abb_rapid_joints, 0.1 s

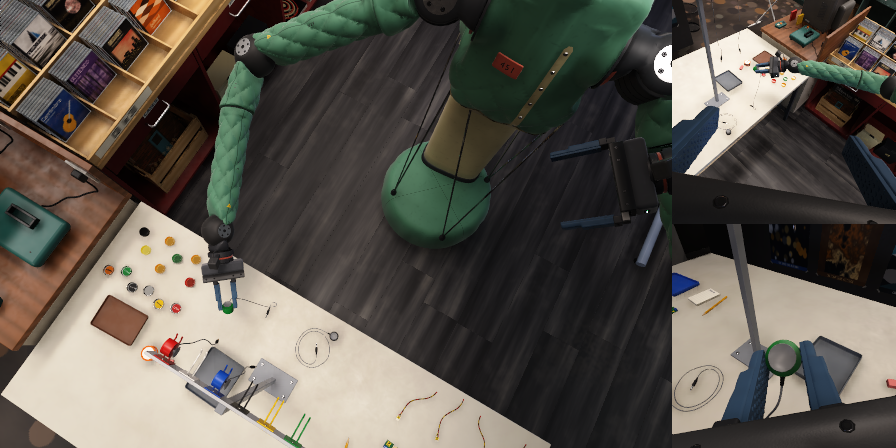R joints 32 56 -44 84 -70 18 -64, 917 -452 1005, 79 50 -35, 58 -79 19, 29. L joints 67 39 -19 141 -87 89 29, 499 100 1574, 38 -75 -53, -89 -46 1, 110. Torso joints 888. Camera 889 -133 2290, -23 -11 -97, -43 90 0
T_ROB_R: MoveAbsJ [32.1,55.7,-43.8,84.3,-69.8,17.8,-64.0], vmax, fine, tool0;
T_ROB_R: g_MoveTo 28.7;
T_ROB_L: MoveAbsJ [67.4,39.4,-18.8,141.1,-87.4,88.7,28.8], vmax, fine, tool0;
T_ROB_L: g_MoveTo 110.0;
Set_torso [888.2];

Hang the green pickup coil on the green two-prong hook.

T_ROB_R: MoveAbsJ [25.5,52.7,-33.9,89.0,-65.4,13.6,-73.4], vmax, fine, tool0;
T_ROB_R: g_MoveTo 21.1;
